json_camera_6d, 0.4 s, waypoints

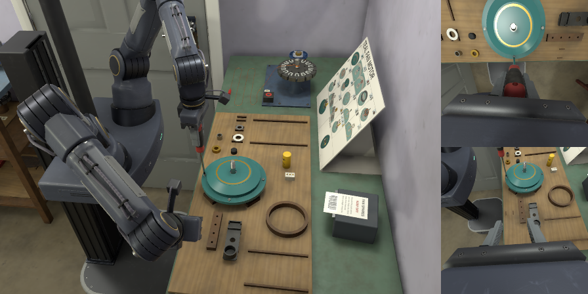R -81 172 943, 16 6 98, 98 6 -17, 50. L -65 -27 1183, 6 75 66, -26 65 -71, 31. Base. Camera 958, -6 -75 -66
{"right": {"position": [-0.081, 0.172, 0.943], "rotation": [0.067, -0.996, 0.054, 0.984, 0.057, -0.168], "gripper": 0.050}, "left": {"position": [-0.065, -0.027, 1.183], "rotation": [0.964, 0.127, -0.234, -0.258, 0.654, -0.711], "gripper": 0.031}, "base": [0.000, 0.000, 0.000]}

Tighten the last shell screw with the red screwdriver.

{"right": {"position": [-0.081, 0.172, 0.943], "rotation": [0.070, -0.996, 0.058, 0.984, 0.059, -0.167], "gripper": 0.050}, "left": {"position": [-0.062, -0.027, 1.189], "rotation": [0.327, 0.611, -0.721, -0.943, 0.263, -0.205], "gripper": 0.000}, "base": [0.000, 0.000, 0.000]}
